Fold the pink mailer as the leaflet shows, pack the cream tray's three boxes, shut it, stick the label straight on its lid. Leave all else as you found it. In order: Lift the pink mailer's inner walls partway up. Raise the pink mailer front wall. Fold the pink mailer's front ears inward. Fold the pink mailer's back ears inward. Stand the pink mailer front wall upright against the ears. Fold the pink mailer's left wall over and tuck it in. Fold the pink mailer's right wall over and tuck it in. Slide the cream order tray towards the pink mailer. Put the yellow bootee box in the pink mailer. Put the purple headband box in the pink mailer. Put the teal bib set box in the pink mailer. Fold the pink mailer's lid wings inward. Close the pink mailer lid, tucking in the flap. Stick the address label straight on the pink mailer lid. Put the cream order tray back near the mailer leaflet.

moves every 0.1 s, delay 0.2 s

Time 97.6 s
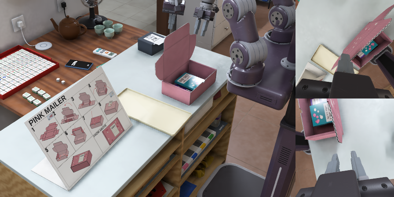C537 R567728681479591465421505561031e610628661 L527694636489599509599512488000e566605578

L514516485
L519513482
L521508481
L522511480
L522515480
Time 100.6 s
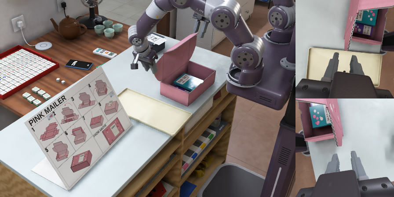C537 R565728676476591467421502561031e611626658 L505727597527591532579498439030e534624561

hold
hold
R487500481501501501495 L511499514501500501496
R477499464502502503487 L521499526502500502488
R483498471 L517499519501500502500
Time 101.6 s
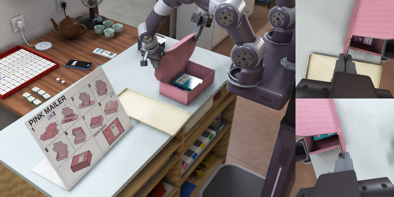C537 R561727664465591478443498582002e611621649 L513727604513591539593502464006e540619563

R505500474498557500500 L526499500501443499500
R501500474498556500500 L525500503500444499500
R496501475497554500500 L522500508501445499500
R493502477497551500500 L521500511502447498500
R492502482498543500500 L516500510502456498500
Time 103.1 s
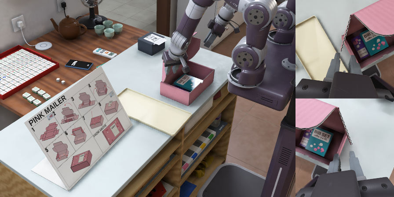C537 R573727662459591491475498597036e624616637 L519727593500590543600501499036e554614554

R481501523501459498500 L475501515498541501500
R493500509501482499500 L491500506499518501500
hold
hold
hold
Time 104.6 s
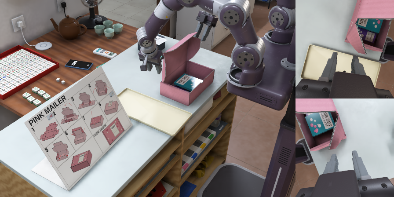C537 R566728670469591474432498573038e614623651 L509728598518591537588502452043e539621559

R478503488504486504500 L513503517503509504500
R481500477501495502508 L518500522501503501504
R485499472 L522499522
R487499473 L522499521
R487499477 L518499519
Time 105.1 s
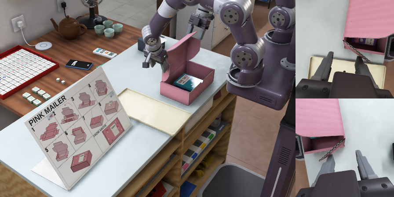C537 R555730661470591472419491558053e608625648 L518729608518591537581508442055e543621564

R488499483500500500484 L512498516501500500482
R489498492 L504498512
R492498502500500501461 L497498508500500500460
R493499505 L494498506500500500469
R495499504 L494499505
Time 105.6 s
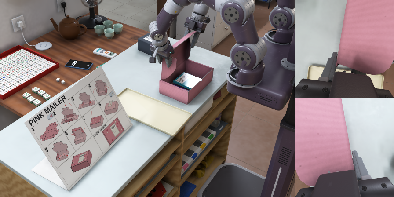C537 R549729656470591472419491558011e605625645 L520729615518591537581508442012e546622569

R497499503 L497499502
R499499501
R500499500500501500497
hold
hold
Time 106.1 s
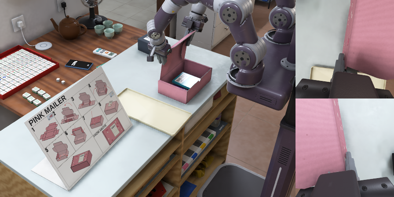C537 R548729657470591471419492558008e604626645 L519728616518591537581508442007e545622569

R501499500501500501500
hold
L502498499
L503498498
L503498497
L502498498
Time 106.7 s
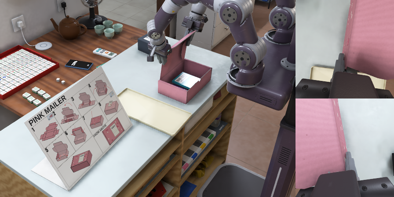C537 R548729657470591471419492558008e604626645 L519728616518591538581508442007e545622569

hold
hold
R504500498501501500516 L503499496500500500517
R508500498501501500532 L505499492500500500533
R515500503 L501499485
R519499511500500500505 L494500478500500500508
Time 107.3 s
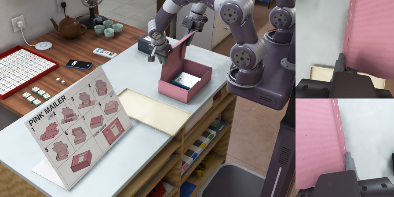C537 R549729656470591471419492558040e605626645 L520728614517591537581508442037e546621568

R523500520500500500500 L486500472
R526501526501500500493 L483496470500500500506
R526500523505501498500 L488476479497500502500
R525500516508501496492 L496453490494500505506
R526500514510501495500 L502441496492499506500
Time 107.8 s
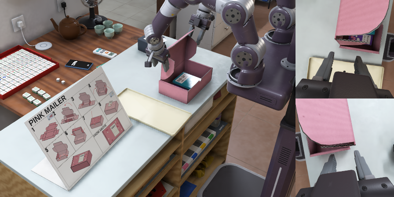C537 R561730667470592474419491558038e611625649 L514724602517592537581509442051e544618560

R526500513511501495493 L505442502491499506509
R525500513511502495500 L510451516490499507500
R523500513509502495500 L517464531489499508506
R514500508506501496500 L523481543489499507500
R505499503 L525494549491499506506
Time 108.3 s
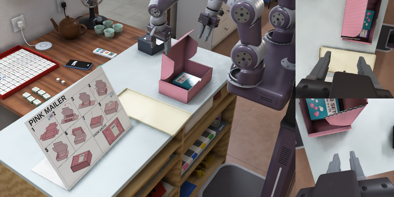C537 R574730675477597492420486558026e617620647 L518698607504598520581509442072e561603560

L526502551492499506500
L525504546493500506500
L517502528496500504500
hold
L502499499
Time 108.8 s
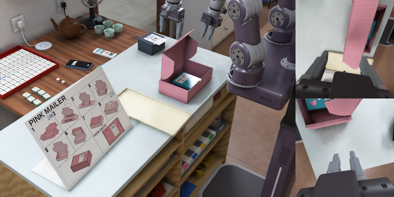C537 R575730676479598494420486558026e617619647 L529698631493600505581509442078e566608576

hold
hold
hold
R501499499 L500500499
R502498498 L499500499
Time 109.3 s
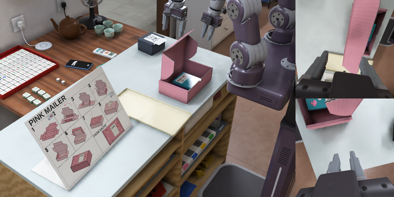C537 R575730676479598494420486558026e617619647 L529698631493600505581509442078e566608576

R502498498
hold
hold
R492502507510502500500 L502510498
R484504514520504500500 L503520497500499500500
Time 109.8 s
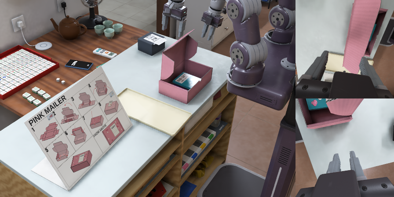C537 R575730675479598494420486558026e617619646 L529698631493600505581509442078e566608577

R477504517522505503500 L505525495
R470504517519503510500 L510525491499499499500
R466504518517501516500 L513525489499500499500
R466504518515500519500 L512525490
R466503518515500519500e488520506 L509525493500500500494
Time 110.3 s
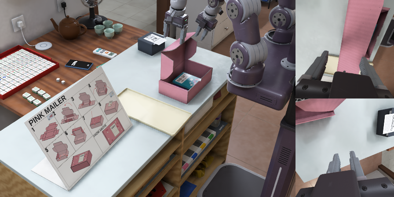C537 R564732683470592525426461555026e610622644 L532709629494600504582507443078e565611579

R465502517515499519500 L508525493
R466503518515499519500 L511524491500500500482
R466502518515499519500 L517524486
R467502517514499517500 L521523483501500502489
R465504519511501513500 L520520484504500506500
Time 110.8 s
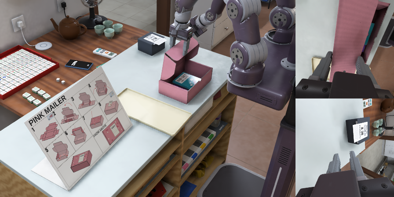C537 R545735693442568545445427540026e603636648 L538723625495600504582507443058e566615581

R462507520507504510500 L518519485507501510496
R464507519505505509500 L515518487508501511500
R467506517504504508500 L515519489509500511496
R477503511503503505500 L514520490508500510500
L513522489507500509497
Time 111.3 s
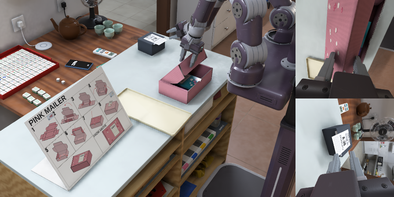C537 R525739703432547556463412530026e593653651 L547733618480597514579525444043e575619576

R499498500501500501500 L511523490505500506500
L509522491502500502503e505520495
L507519492496500496500
L507517492491500489511
L507515494489500486500
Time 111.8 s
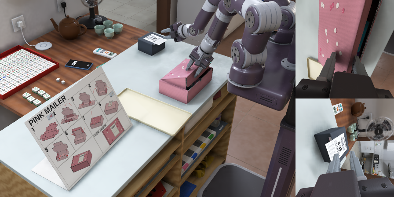C537 R521739705432544558467410528026e592656651 L553744614469592523575539447046e581631569

L506513495490500486500
R501498499 L505511495492500489500
Le487500520
hold
hold
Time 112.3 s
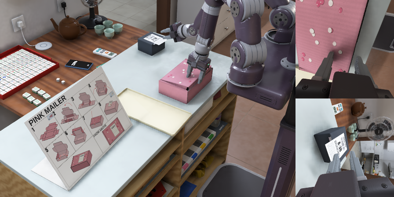C537 R521740706432544558466410529026e592656651 L556751612490599507581513443052e570627589

hold
L500501499499500498508e496502502
L501505498495500493500
L502507498493500491500
L502507497495500493500
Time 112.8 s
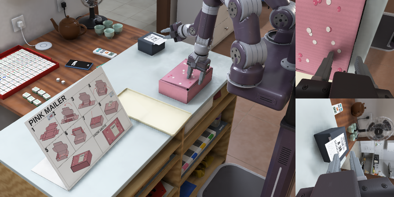C537 R521740705432544558467410528026e592656651 L556751612492600506581510442060e567627592

hold
L501501498
L501500498
hold
hold
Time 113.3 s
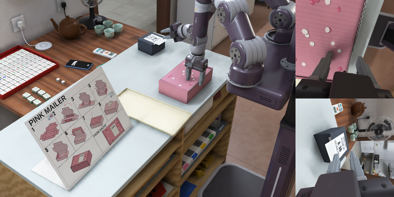C537 R521740705432544558467410528026e592655651 L556753612500600501582501442061e563628598

hold
hold
hold
R500498498
hold
hold
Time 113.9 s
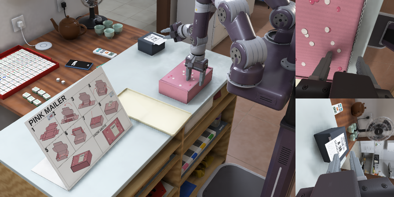C537 R521740705432544558467410528026e592655651 L556753611500600501582500442060e563628598

L500501499
L500502499
L501503499
hold
hold
R508506508504488507500 L500484501499500499481
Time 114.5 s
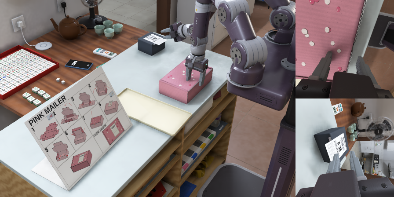C537 R521739705432544558467410528026e592655651 L556753611500600501582501442060e563628598

R516513515507475515500 L498466504499500499466
R523517516507469518500 L493463517500500501500
R525517513507468519500 L488471529502500503483
R517518507507472517500 L486479532502500503500
R507519501506476514500 L486484530502500503500
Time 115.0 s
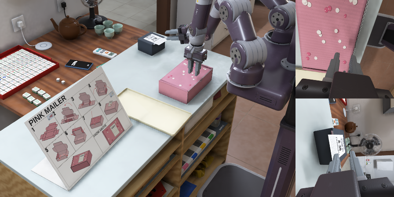C537 R529747713404516523485401507026e605675668 L552739620497600502582504442014e566619593

R498516498505480511500 L486486528502500503486
R487510497503488507500 L485485531503501503500
R477504498501495503474 L484484534503501503500
R482500498 L490489522
R493499498
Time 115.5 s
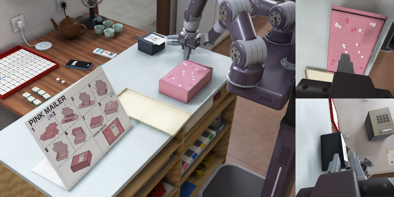C537 R523753713400501499499400500005e609704672 L544732637492600506581510442000e566619594

L500499499
hold
hold
hold
hold
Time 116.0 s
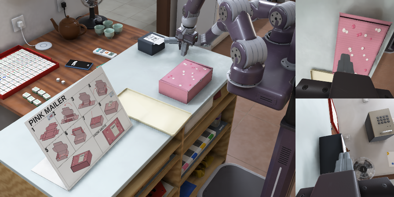C537 R522753712400501500499400500000e609705671 L544731638492600506581510442000e566620595

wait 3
R499496499
R499493499
R500488498 L500499498
R503483495
R513473487
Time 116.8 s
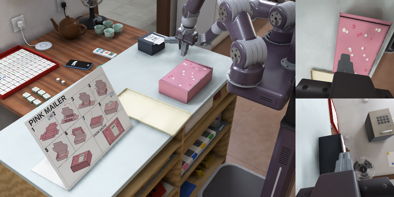C537 R522752713400502500498400500000e608702672 L544731638492600506581510442000e566620594

R525465478500500499500
R536472469500499499500
R543487463499497499500
R546496462498497498500
R547498461498497498500
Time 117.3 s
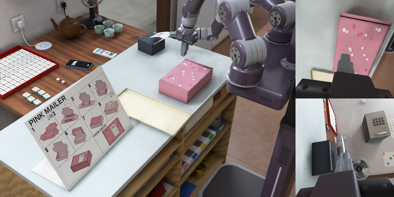C537 R535739703400503500497400500000e613677672 L544731638492600506581510442000e566620594

R548498460498497498500
R547498460499497499500
R547498460499497499500
R546498460498497498500
R540498455498496498500
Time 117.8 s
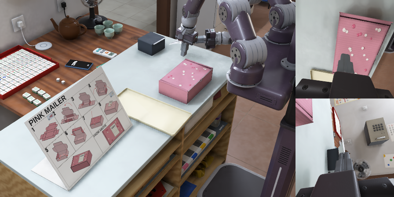C537 R563738681400507497493400504000e627667670 L544731638492600506581510442000e566620594

R530500449498496499500
R512501444
R493501442e482503491 Le500500500
R480501443e462507489
R473502445e447509479 Le500499500
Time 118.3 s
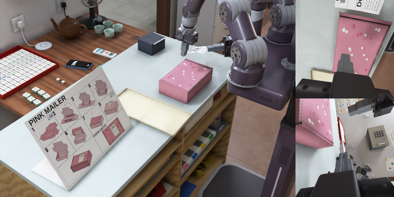C537 R575738655401509493490401506000e631665665 L544731638492600506581510442000e566620594

R470502446e437510465
R471502448
R482500465
R494499485
hold
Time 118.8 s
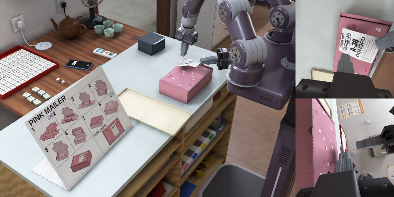C537 R562740629401510492490401506000e604669647 L543731637492600506581510442000e566619595

hold
hold
hold
R503508497 L499512497
R505517496499499499500 L498524496499499499500
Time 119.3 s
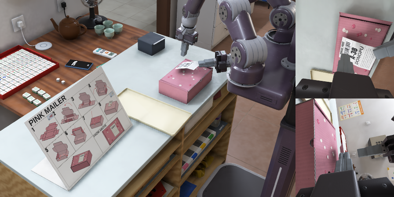C537 R562740629401510492490401506000e603669646 L544731638492600506581510442000e566619595

R504519497497499496500 L498531498499499498500
R503517498495500492500 L500532499499500498500
R503513498492500489500 L501530499498500497500
R502509497491500489500 L501525498498500497500
R502505497495500493500 L500518499
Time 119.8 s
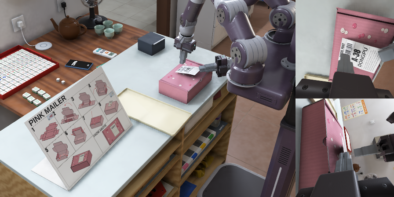C537 R563748628402517491482402511000e604672647 L543746637495600503581506442000e562631601

R501502498498500497500 L500512499
L500505499
R501499499500500500510
R501498499501500500509
R503497499500499499504 L500502499
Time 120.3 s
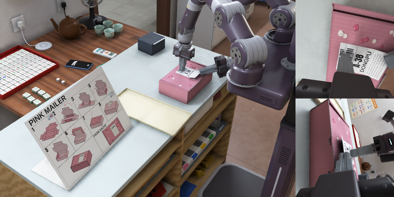C537 R564750628404525490474405518008e603671647 L543753637497600502581503442000e560636603

R510496507499498500500
R519496517499496500507 L501501498
R523492526498494500500 L508497494
R525488531497494498508 L514494489
R527484532496496496500 L514497489
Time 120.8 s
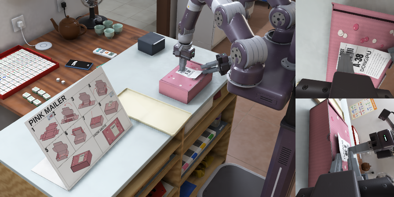C537 R570747634404525484473406518018e615667660 L544753636497600502581503442000e561635603

R526482532496499494508 L510504491
R524481532496501492500 L505506495
R523480533496503492508 L502502496
R522480532496503492500 L508497492
R523479533496503491508 L514494488
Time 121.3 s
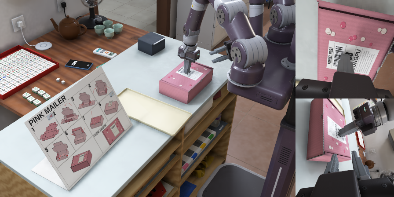C537 R582739650407532481463410524042e636650670 L549753633497600503581504442000e563633602

R523478532496503491500 L513497490
R522479530496503492500 L510505492
R513487519498502495500 L504506495
R504495507 L502502497
L508497492
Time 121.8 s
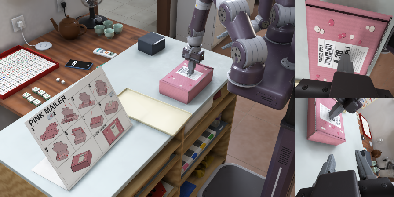C537 R593729668412545483452418532050e645634669 L554753629497600502581504442000e566632602

L514494487
L513498490
L510505492
L505506495
hold
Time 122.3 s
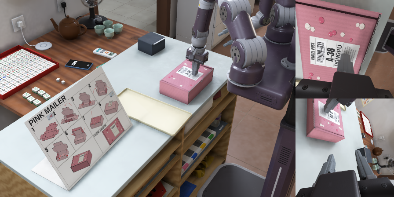C537 R593729668412545483452419533050e645634669 L559753625497600502581504442000e569630602

hold
hold
L496480490500497499510
L490462480499492499513
L482469464498482498500
